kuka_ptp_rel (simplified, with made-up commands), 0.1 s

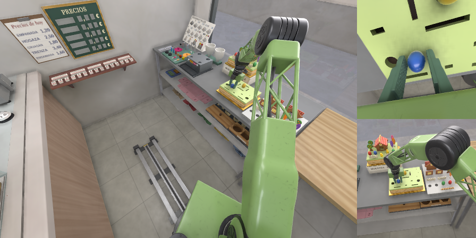R joints -15 57 74 0 49 42, 1007 258 53, 0 0 -100, -44 -90 0, 36. Torso joints 664. Camera 6 230 760, 54 29 -79, 47 -88 0

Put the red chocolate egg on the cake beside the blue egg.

PTP_REL {A1 0.01, A2 -0.45, A3 -0.06, A4 0.00, A5 0.52, A6 -0.01}
